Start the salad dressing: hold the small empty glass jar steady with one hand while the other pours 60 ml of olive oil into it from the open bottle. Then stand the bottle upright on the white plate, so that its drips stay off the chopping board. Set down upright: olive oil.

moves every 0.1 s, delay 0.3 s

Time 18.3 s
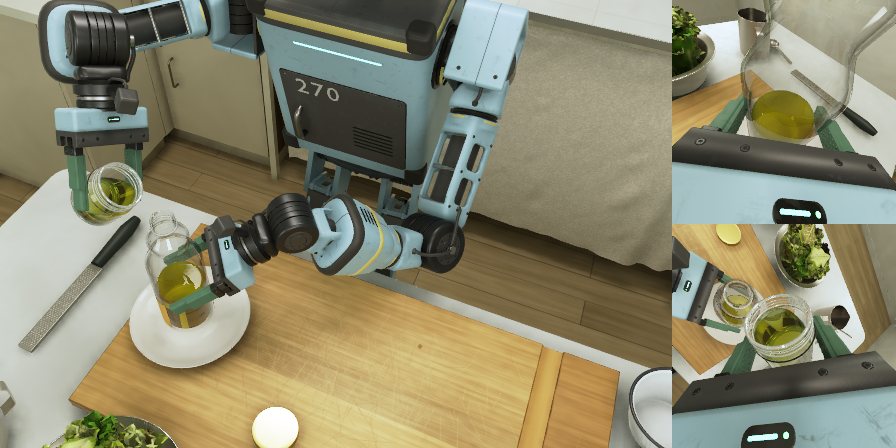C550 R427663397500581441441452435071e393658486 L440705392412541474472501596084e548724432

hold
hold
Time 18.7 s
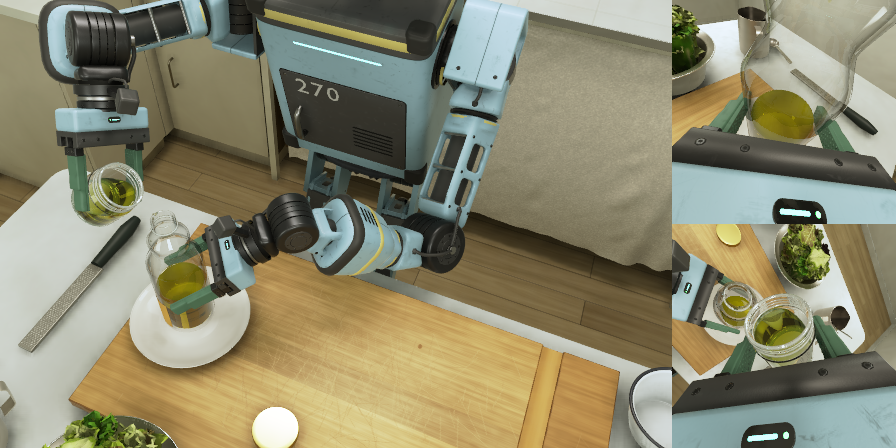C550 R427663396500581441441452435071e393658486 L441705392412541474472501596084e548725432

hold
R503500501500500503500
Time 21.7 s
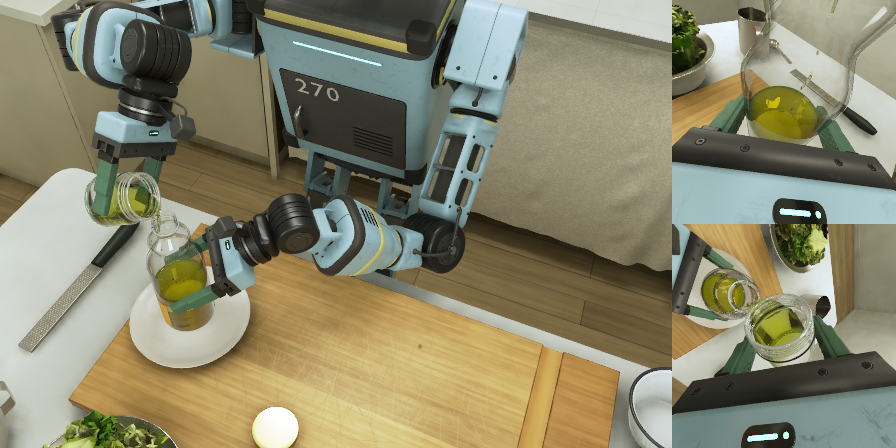C550 R431664396472580447460440430071e401650479 L441705392412540474472500596084e549725432

R501498501500500502500
R501499501500500502500
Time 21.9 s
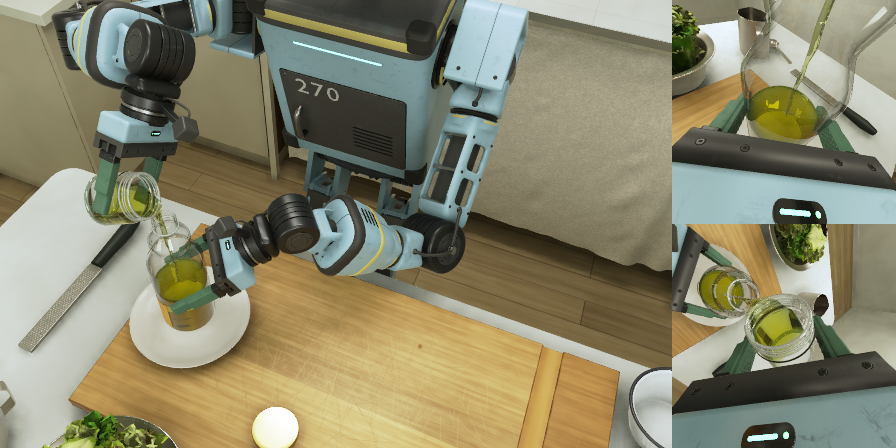C550 R431664396470580448462440430071e402649479 L441705392412540474472500596084e549725432

hold
R501499500
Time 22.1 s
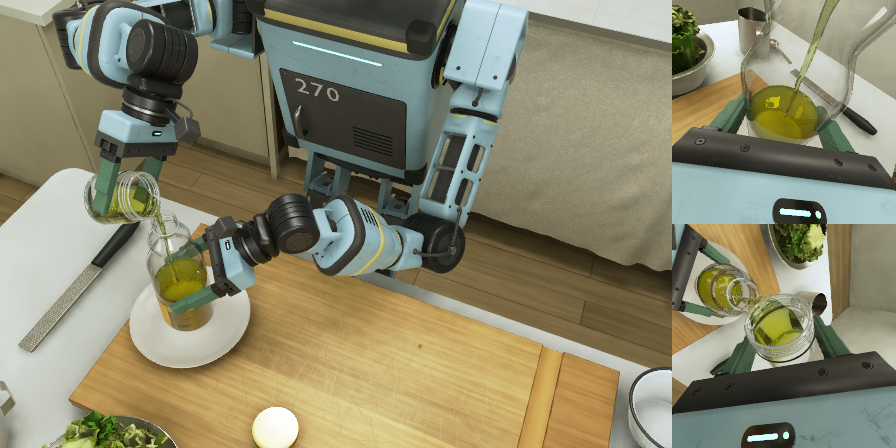C550 R431663396468579448463439430071e402649479 L441705392412540474472500596084e549725432

R501499500500500497500
R502501500498500492500
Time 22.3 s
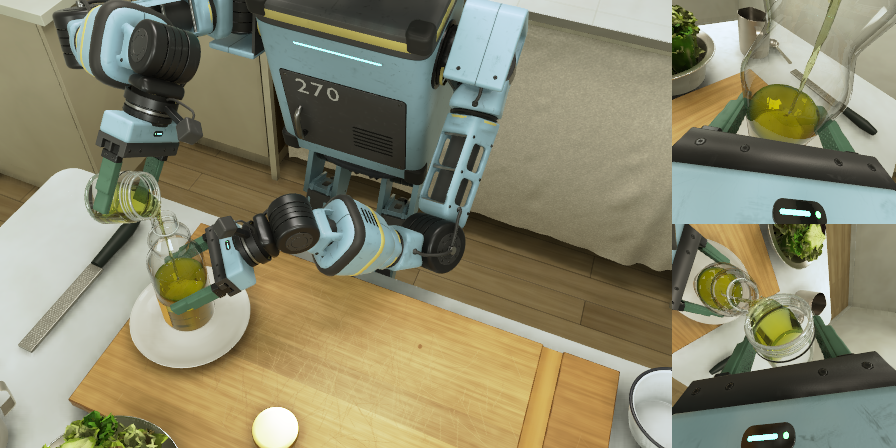C550 R431663396467579448464439430071e403649479 L441705392412540474472500596084e549725432

R502501500497500487500
R503501500496500484500
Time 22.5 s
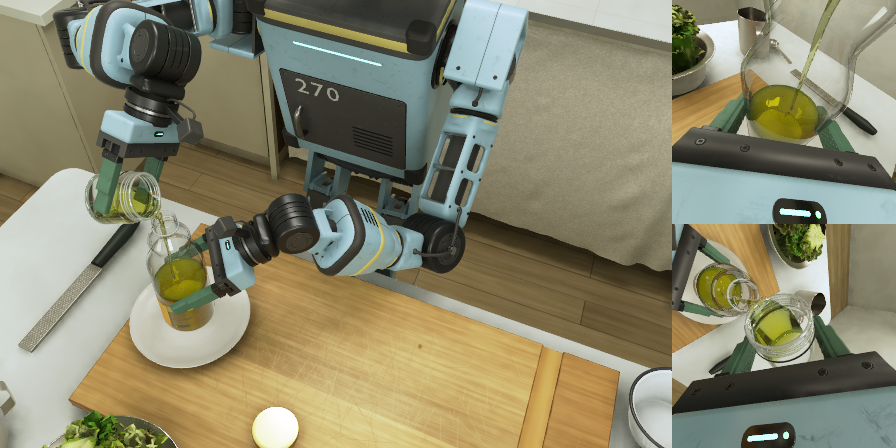C550 R432663396467579448463439430071e403649478 L441705392412540474472500596084e549725432

R503500500496500483500
R502500501496500484500
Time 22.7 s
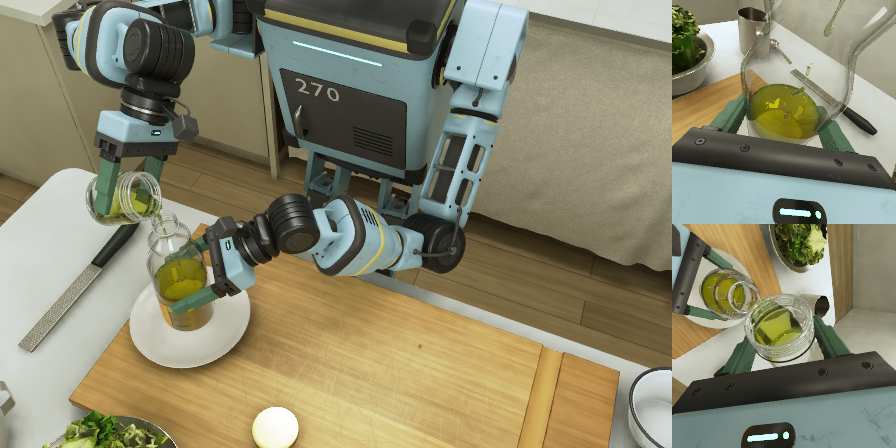C550 R432664396473580447459441431071e402650479 L441705392412540474472500596084e549725432

R500499501497500488500
R499499501498500492500
